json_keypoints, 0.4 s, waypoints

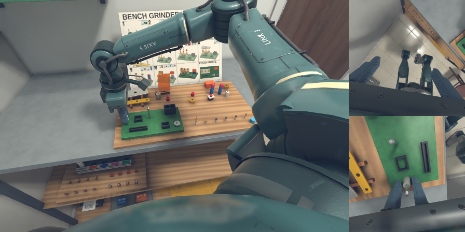R 483 -167 54, 0 0 -100, -86 50 0, 23. L 376 179 340, 0 0 -100, 0 -100 0, 110. Base. Head -40 46. Camera 91 -52 440, 53 -45 -72, -65 -76 0
{"right": {"points": [483.2, -166.9, 173.6, 501.6, -177.5, 53.5, 464.8, -156.0, 53.6]}, "left": {"points": [375.7, 179.5, 460.3, 375.7, 114.2, 340.4, 375.8, 244.2, 340.2]}, "base": [0.0, 0.0, 0.000], "head": [-0.702, 0.800]}

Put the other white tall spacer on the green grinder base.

{"right": {"points": [483.1, -167.0, 186.7, 501.6, -177.5, 66.6, 464.7, -156.0, 66.7]}, "left": {"points": [375.8, 179.4, 460.3, 375.8, 114.2, 340.4, 375.9, 244.2, 340.2]}, "base": [-0.1, -0.1, 0.000]}
